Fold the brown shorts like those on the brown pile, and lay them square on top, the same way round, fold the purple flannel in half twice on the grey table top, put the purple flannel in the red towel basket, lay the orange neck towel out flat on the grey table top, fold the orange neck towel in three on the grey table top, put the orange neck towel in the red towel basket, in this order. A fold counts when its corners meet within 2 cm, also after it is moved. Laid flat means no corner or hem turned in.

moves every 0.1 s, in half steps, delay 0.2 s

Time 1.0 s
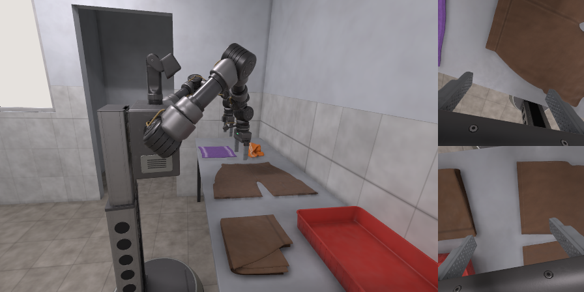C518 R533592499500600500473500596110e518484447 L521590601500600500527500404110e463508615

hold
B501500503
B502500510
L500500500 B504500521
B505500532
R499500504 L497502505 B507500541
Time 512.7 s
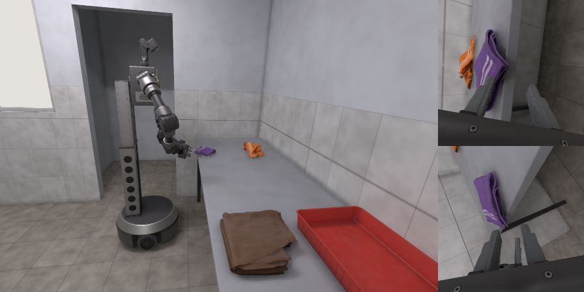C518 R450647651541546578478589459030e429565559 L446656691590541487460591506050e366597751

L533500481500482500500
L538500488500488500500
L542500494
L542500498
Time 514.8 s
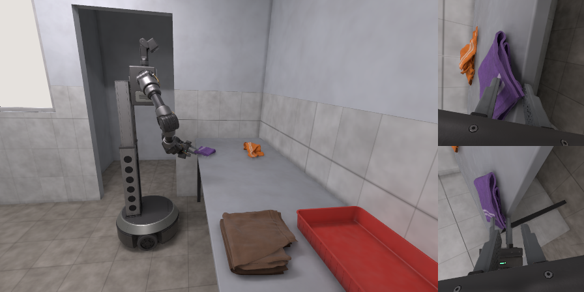C518 R450647651541546578478589459030e429565559 L461656686591541498459591501034e374596735

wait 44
L500500500500500500490
hold
hold
L500498500
hold
hold
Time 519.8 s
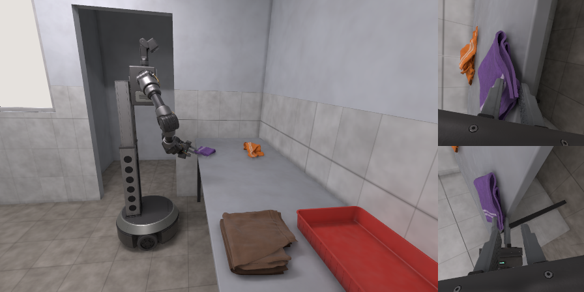C518 R450647651541546578478589459030e429565559 L461656686591541498459591501024e374596735

hold
L500500500500500500492
hold
L502500500
hold
L502498502500500500493
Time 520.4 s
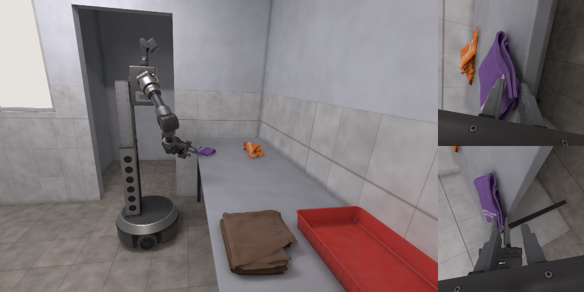C518 R450647651541546578478589459030e429565559 L461656686591541498459591501016e374596735

hold
hold
L500500500
L500500500500500500494
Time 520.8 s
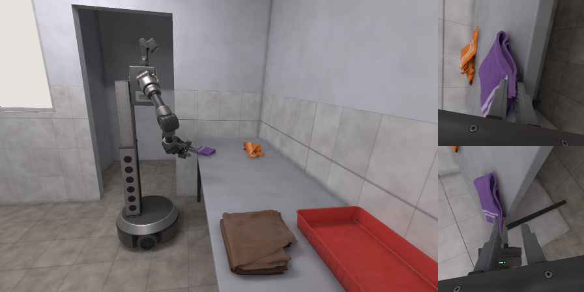C518 R450647651541546578478589459030e429565559 L462655686591541498459591501012e375596736

L502498500500500500494
L502498500500500500495
L500500500500500500495
L500500500500500500495
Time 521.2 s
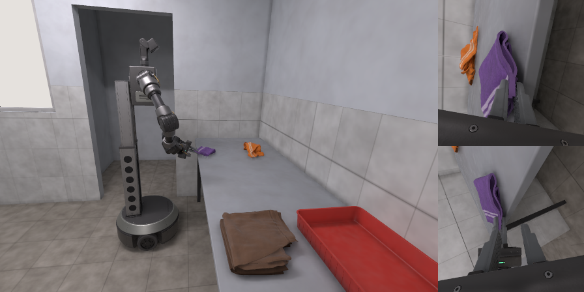C518 R450647651541546578478589459030e429565559 L462655686591541498459591501009e375596736

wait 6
L498500500
L496500501
L490500502
L486500503
L482500504
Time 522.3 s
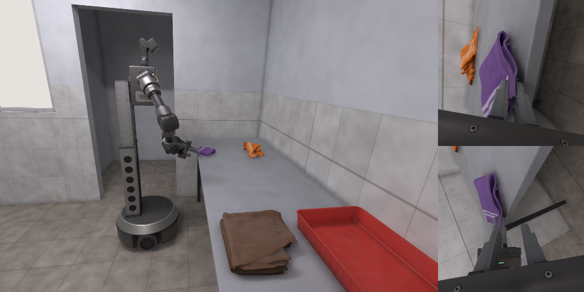C518 R450647651541546578478589459030e429565559 L462655686591541498459591501009e375596736

L482500504
L482500504
L484500503
L488500502
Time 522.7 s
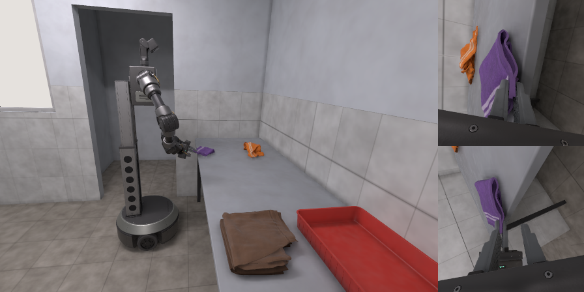C518 R450647651541546578478589459030e429565559 L459655687591541498459591501009e373596737

L492500502
hold
hold
hold
